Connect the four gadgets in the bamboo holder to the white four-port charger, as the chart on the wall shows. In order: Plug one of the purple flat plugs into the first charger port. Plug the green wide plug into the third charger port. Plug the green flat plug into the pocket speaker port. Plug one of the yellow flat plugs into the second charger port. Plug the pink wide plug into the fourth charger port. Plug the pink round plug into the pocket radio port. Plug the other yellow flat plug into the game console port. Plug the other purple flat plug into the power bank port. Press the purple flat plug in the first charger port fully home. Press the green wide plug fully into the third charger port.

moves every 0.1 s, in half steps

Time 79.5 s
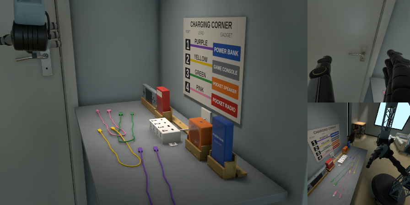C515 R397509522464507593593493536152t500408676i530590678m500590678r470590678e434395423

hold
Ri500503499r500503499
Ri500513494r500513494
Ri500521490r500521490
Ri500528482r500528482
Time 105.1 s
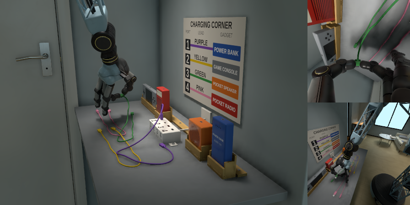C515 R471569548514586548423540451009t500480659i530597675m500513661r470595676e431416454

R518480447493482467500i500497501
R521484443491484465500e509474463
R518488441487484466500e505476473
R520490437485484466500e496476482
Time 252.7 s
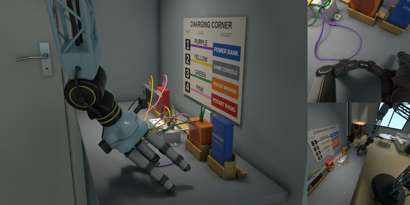C515 R498587430547583531563493423000t500488658i530611667m500506661r470612667e454423370

R442504465500484500500i500492505r500492505
R444508467502486502500t500501499i500492505m500498498r500492505
R456516472502490502500t500500499r500494504
R472526483i500499500m500498498r500499501
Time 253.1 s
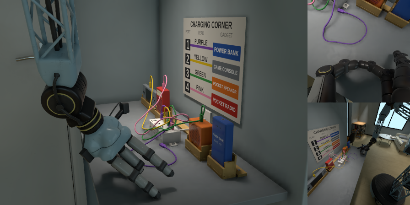C515 R488588424545582535570492429000t500488657i530603672m500507661r470608669e452424359

R487530495t500499499i500503498m500500498r500500499
R496526499t500493500i500512493m500508499r500504497
Rt500487501i500518488m500516500r500508494
R499514496t500485501i500516489m500517500r500507495
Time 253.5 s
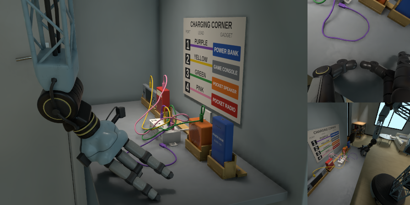C515 R487591424545583533570490430012t500481657i530617664m500517660r470619661e454426362

Rt500489501i500508493r500505496
Rt500492501i500506495m500506500r500505496
Rt500494502r500504497
Rt500494503r500503497
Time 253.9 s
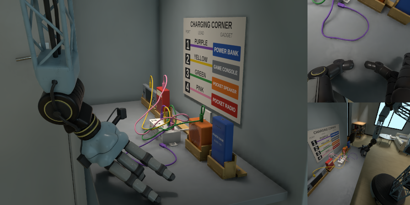C515 R487591424544583535570492429027t500475656i530625657m500525660r470627655e453427359

R500500500t500495503m500499500r500501499
R500492500t500495504
R503478504r500499501
R507458507t500500501
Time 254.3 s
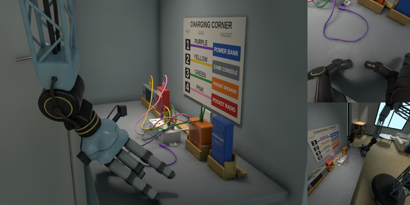C515 R487588424544583535570494429031t500470659i530625657m500524660r470624657e452425358

R518442519t500502499r500501499
R532436534
R542446544t500502499
R542462546
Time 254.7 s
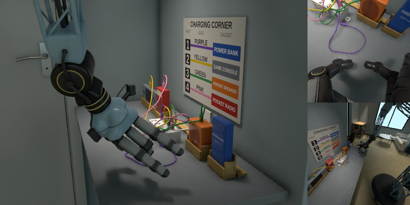C515 R493577431544583535570494429029t500472658i530625657m500524660r470624658e449414363

R532478534
R516492517
R505498503
hold
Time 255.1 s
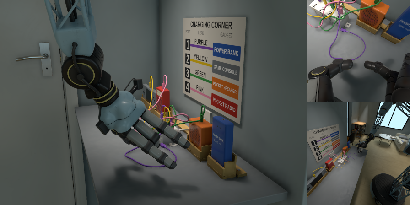C515 R496575434543583535570494429029t500472658i530625657m500524660r470624658e449412367

hold
hold
R511504514496506503500t500503500m500497500r500501499
R522508528495516507500t500505500m500495500
R534512548494524509500e509492613
